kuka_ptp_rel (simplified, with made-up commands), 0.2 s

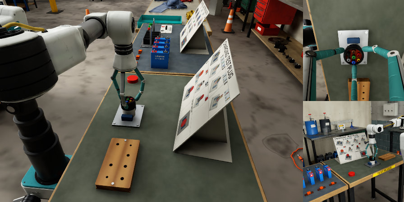R joints 105 31 -96 123 98 -84 124, 474 -22 78, 0 0 -100, 84 -54 0, 58, tips 0 -35 198, 32 15 199, -29 20 199. Torso joints 309. Base. Camera 626 -654 545, -7 80 -59, 100 9 0

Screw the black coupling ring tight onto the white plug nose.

PTP_REL {A1 2.03, A2 -1.22, A3 2.29, A4 -1.32, A5 3.35, A6 -1.85, A7 0.09}
GRIP(69.8)
SET_thumb({thumb_x 0.0, thumb_y -4.2, thumb_z -0.2})
SET_index({index_x 4.3, index_y 5.2, index_z 0.1})
SET_middle({middle_x -4.3, middle_y 1.0, middle_z 0.0})
